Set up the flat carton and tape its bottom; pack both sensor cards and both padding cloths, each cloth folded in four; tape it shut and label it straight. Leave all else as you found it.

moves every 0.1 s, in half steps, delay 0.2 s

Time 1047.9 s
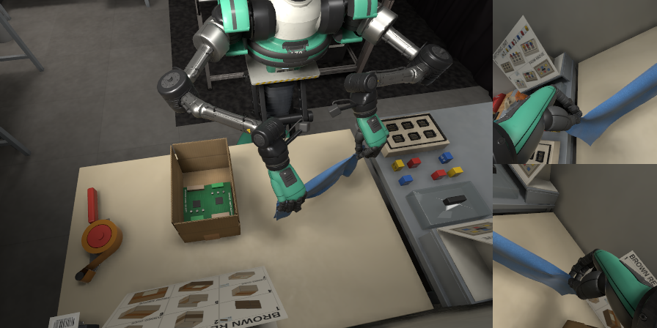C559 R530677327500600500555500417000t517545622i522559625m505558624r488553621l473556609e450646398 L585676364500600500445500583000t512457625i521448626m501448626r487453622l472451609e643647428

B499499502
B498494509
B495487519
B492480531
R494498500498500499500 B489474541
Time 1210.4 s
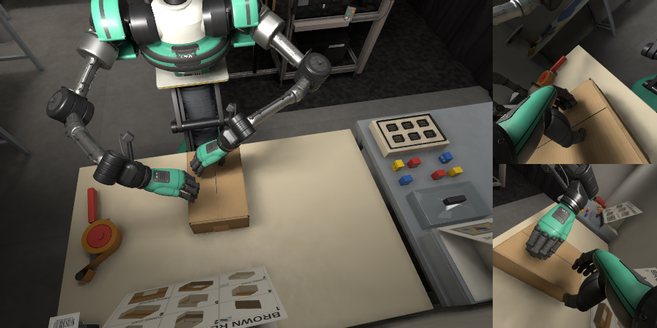C559 R451683336507600503599493512052t515513624i521581625m504581625r488581622l472584609e371655388 L470698368499600499599501515053t515484623i520416625m504417625r488414622l473412609e553655428

R447504478499506507500t500499500i500501500m500501500r500501500l500501499 Lt501506501
R443504477500506506500t500494500i500506500m500506500r500506500l500504499
R445506478500504506500t500499500i500501500m500501500r500501500l501500500
R445506478499504507500t500494500i500506500m500506500r500506500l500503499
R442506479501506508500t500499500i500501500m500501500r500501500l500500501
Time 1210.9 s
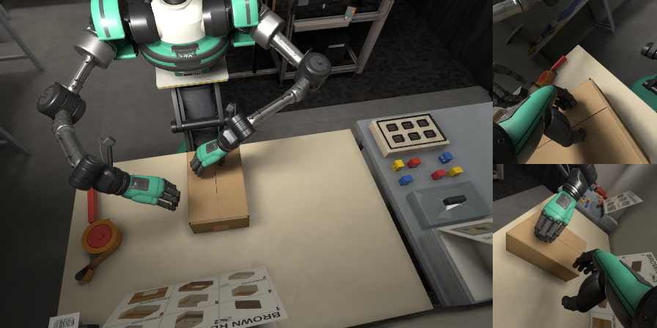C559 R437684331502600502600498507065t515507624i521587625m504587625r488587622l472591609e365652390 L470698368499600499599501515053t515484624i520416625m504417625r488414622l473412609e553655428

R442506479501506508500t500493500i500506500m500506500r500506500l500504499
R442508479499506507500t500499500i500501500m500501500r500501500l500501500
R443508480499504507500t500494500i500506500m500506500r500506500l500505498
R445508481499504507500t500498500i500502500m500501500r500501500l500502499
R446508482499504507500t500493500i500506500m500506500r500506500l500506497
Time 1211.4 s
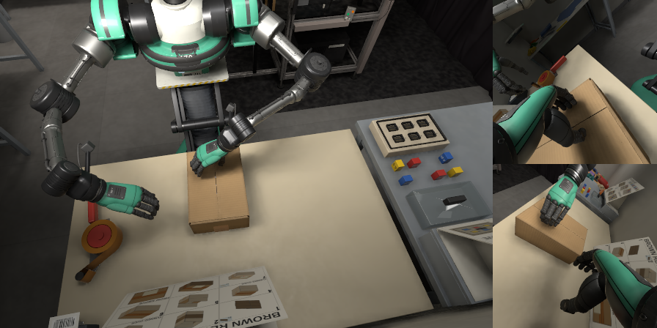C559 R422685325495600502600505502074t515502624i521592625m504592625r487592622l472593608e361651391 L470698368499600499599501515053t515484624i520416625m504417625r488414622l473412609e553655428

R446508482499504507500t500496500m500501500r500501500l500502499
R449512482501504508500t500494500i500506500m500506500r500507500l500505498
R451514484501502508500t500498500i500503500m500502500r500502500l500501500e492490501
R449520485501502508500t501495499i500505499m500507500r500507500l500505498e492490501
R449524485501502508500t501499500i500501500m500503500r500502500l500502499
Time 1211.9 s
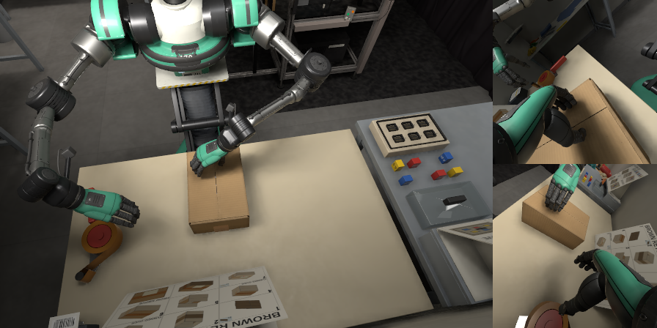C559 R407688321489599502599511499090t515494624i521600625m504598625r487599622l472599605e358650392 L469698368499600499599501515053t515484624i520416625m504417625r488414622l473412609e553655428

R451528486501502508500t500494499i500505499m500507500r500507499l500505497
R452530488501500508500i500502500m500501500r500500499l500501499
R452532485501500508500t500495499i500504499m500505499r500505499l500505497
R454534486501502508500t500496499m500502500r500502500l499503498
R457534489499502507500t500494497i500507496m500508497r500508497l499508495
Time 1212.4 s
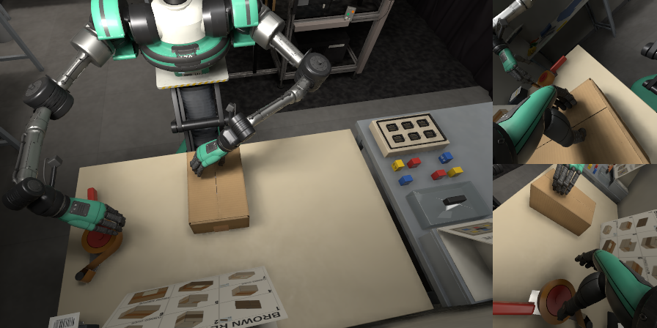C559 R394694318482598503598518498096t515488623i522605624m504604625r487604621l473601604e356649393 L469698368499600499599501515053t515484624i520416625m504417625r488414622l473412609e553655428

R461530490499502507500m500503499r500502499l499503498
R470524492499500507500t500495497i500506496m500506496r500506497l499509494
R481516494t500492496i500511493m500509494r500509494l500511491
R490510496500500503500t502488493i500515490m500511492r501510493l499515487
Rt502489493i500514491m500511492r501508494
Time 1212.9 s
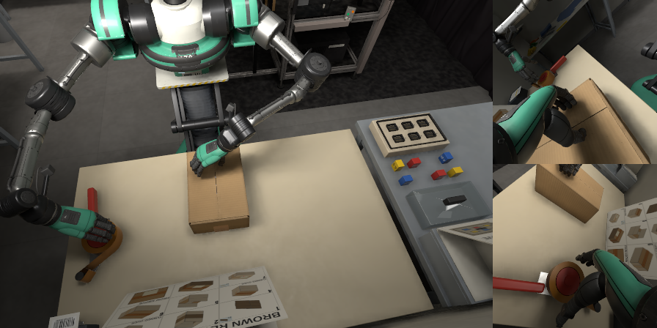C559 R384702315476597503597524497096t515480619i521609623m504612622r487612619l472609599e357650393 L469698368499600499599501515053t515484624i520417625m504417625r488414622l473412609e553655428

Rt499494495i500509493r500508494
Rt498498497i500503496
Rt499500499
hold
R501500498
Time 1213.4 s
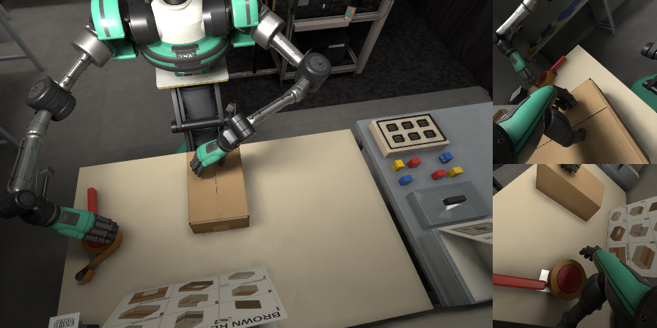C559 R383703315476597503597524497096t515469612i521624612m503625613r488625609l471621589e358650392 L469698368499600499599501515053t515484624i520416625m504417625r488414622l473412609e553655428

R503500497
hold
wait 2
R501508498
R503516497
R504524495
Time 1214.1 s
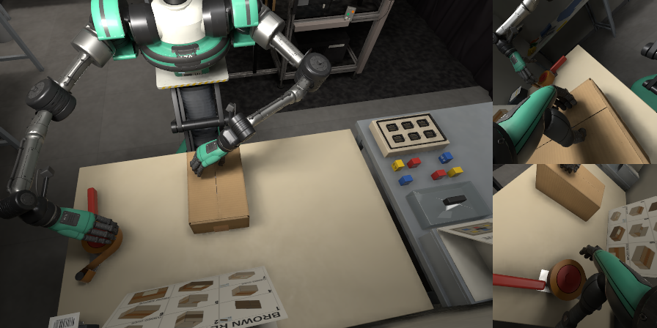C559 R383703315476597503597524497096t515469612i521624612m503625613r488626609l471621589e358650392 L469698368499600499599501515053t515484624i520417625m504417625r488414622l473412609e553655428

R507530495497500500500
R507532495
R503532497
R503532497
R501534498t500502501i500498501m501498501r500498502l500499501
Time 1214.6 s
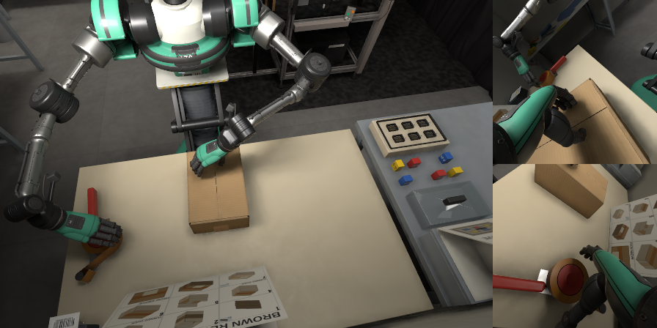C559 R384709314476597502597524497096t515469612i521624612m503625613r487626609l471621589e360652392 L469698368499600499599501515053t515484624i520416625m504417625r488414622l473412609e553655428

R501534498t500504502
R501532498t500502501i500499501m500498501l501498502
R501528498t500502501r500498502
R500526500t500510505i500495502m500497501r500498502
R501520498t500501501i500498502m500498502
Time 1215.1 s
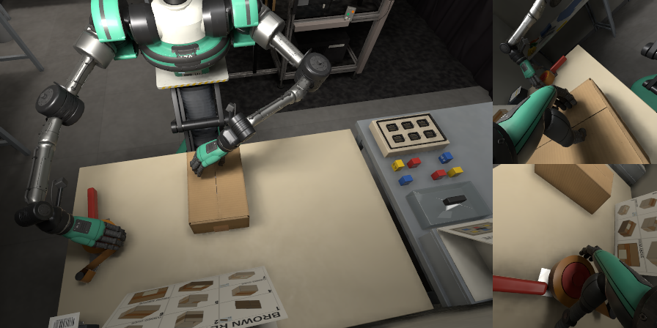C559 R384717314476597502597524497096t515472613i521623613m504623614r488624610l471618591e362655392 L469698368499600499599501515053t515484624i520417625m504417625r488414622l473412609e553655428

R501514498t500505503i500496502m500498501
Rt500516507i499491505m500495502
Rt500497498i500501500m500501500
Rt500504502i500497502m500498502
Rt500488494i500506498m500503500
